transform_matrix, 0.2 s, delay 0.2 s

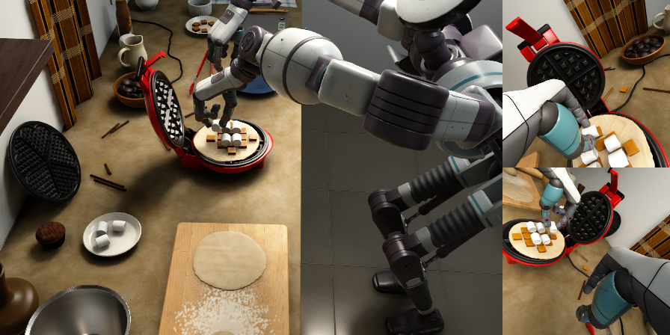R 680 -168 138, 0 0 -100, 82 57 0, 13, tips 21 34 154, 23 81 155, 8 54 93. L 723 76 125, 0 0 -100, -100 4 0, 4, tips 22 -40 153, 24 -76 155, 8 -55 91. Camera 727 1212 999, -6 -74 -67, -100 9 0
right matrix: -0.566 0.825 0.004 0.680 0.825 0.566 -0.004 -0.168 -0.005 0.001 -1.000 0.138; gripper: 0.013; thumb: 0.021 0.034 0.154; index: 0.023 0.081 0.155; middle: 0.008 0.054 0.093
left matrix: -0.038 -0.999 0.001 0.723 -0.999 0.038 -0.002 0.076 0.002 -0.001 -1.000 0.125; gripper: 0.004; thumb: 0.022 -0.040 0.153; index: 0.024 -0.076 0.155; middle: 0.008 -0.055 0.091

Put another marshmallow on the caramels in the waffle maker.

right matrix: -0.565 0.825 0.004 0.680 0.825 0.565 -0.003 -0.169 -0.005 0.002 -1.000 0.139; thumb: 0.021 0.035 0.154; index: 0.023 0.082 0.155; middle: 0.008 0.054 0.092
left matrix: -0.003 -1.000 0.002 0.723 -1.000 0.003 -0.004 0.075 0.004 -0.002 -1.000 0.121; gripper: 0.003; thumb: 0.022 -0.042 0.153; index: 0.024 -0.075 0.154
